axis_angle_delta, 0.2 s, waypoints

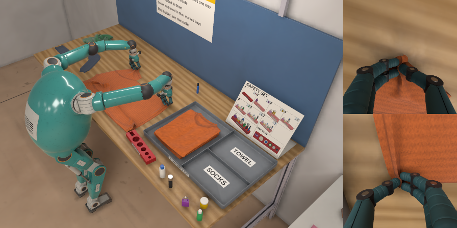R 617 -250 16, 0 1 -100, -4 100 1, 0, tips 0 -8 142, 12 8 144, -12 8 145. L 700 244 16, 11 6 -99, 21 -98 -4, 0, tips 0 6 141, 12 -9 144, -12 -8 143. Base. Camera -439 -1589 1488, 47 57 -68, 77 -64 -1

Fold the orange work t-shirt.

right position: 0.0 0.1 -0.1; rotation: -0.14 0.78 0.61 0.1; thumb: 0.0 0.3 0.0; index: 0.0 -0.3 -0.1; middle: 0.0 -0.3 -0.1
left position: 0.0 0.0 -0.1; thumb: 0.0 -0.7 -0.3; index: 0.0 0.6 -0.2; middle: 0.0 0.6 -0.1
base: 0.0 0.0 0.0
